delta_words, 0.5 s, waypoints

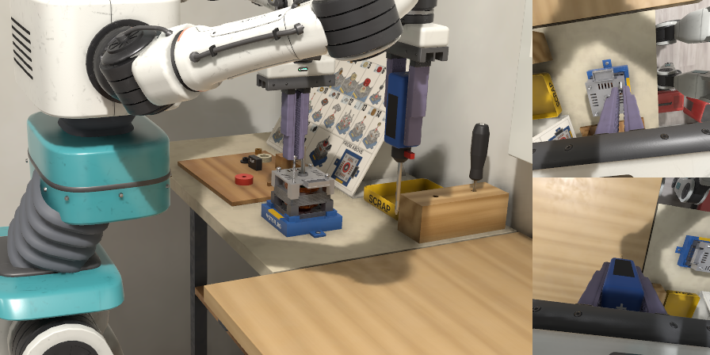R 212 331 1229, 0 100 0, -41 0 91, 42. L 58 426 1438, 0 100 0, -91 0 -42, 8. Base. Camera 575, 1 31 95, 100 -2 0

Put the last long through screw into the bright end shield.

R up 1 close 14 L down 38 close 8 B500500500
